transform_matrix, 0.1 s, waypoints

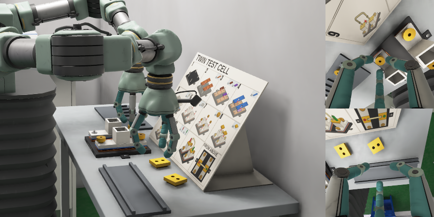R 411 -380 100, 0 1 -100, -61 -79 -1, 55, tips 0 -35 146, 31 17 147, -31 18 147. L 447 -33 66, 0 0 -100, -28 -96 0, 34, tips 0 24 147, 22 -13 147, -22 -13 147. Base. Camera 10 -1537 535, 32 91 -27, 95 -32 4
right matrix: 0.789 -0.614 0.003 0.411 -0.614 -0.789 0.005 -0.380 -0.001 -0.006 -1.000 0.100; gripper: 0.055; thumb: 0.000 -0.035 0.146; index: 0.031 0.017 0.147; middle: -0.031 0.018 0.147
left matrix: 0.959 -0.285 -0.003 0.447 -0.285 -0.959 -0.001 -0.033 -0.003 0.002 -1.000 0.066; gripper: 0.034; thumb: 0.000 0.024 0.147; index: 0.022 -0.013 0.147; middle: -0.022 -0.013 0.147
base: 0.000 0.000 0.000

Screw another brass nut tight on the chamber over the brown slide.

right matrix: 0.785 -0.620 0.004 0.411 -0.620 -0.785 0.001 -0.380 0.003 -0.003 -1.000 0.099; gripper: 0.054; thumb: 0.000 -0.035 0.147; index: 0.030 0.017 0.147
left matrix: 0.960 -0.280 0.004 0.447 -0.280 -0.960 -0.003 -0.033 0.004 0.001 -1.000 0.064; gripper: 0.032; index: 0.021 -0.012 0.147; middle: -0.021 -0.012 0.147
